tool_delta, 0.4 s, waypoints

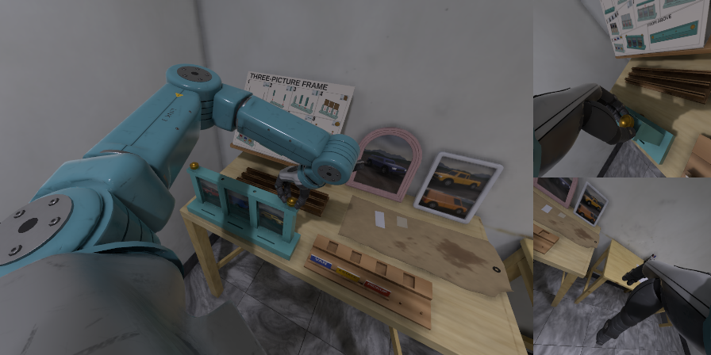R 468 321 -133, 0 100 0, 77 0 64, 96, tips 15 -12 123, 21 106 124, 4 106 125. L 68 409 402, 0 100 0, 62 0 -79, 23, tips 15 -28 125, 21 -66 126, 4 -64 126. Base. Head 51 39. Camera 604, 0 63 77, 100 0 0

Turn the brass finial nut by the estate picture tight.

R500500500t500500500m500500500 L500500500500500573483t501491497i499508497m500503498 B500500500
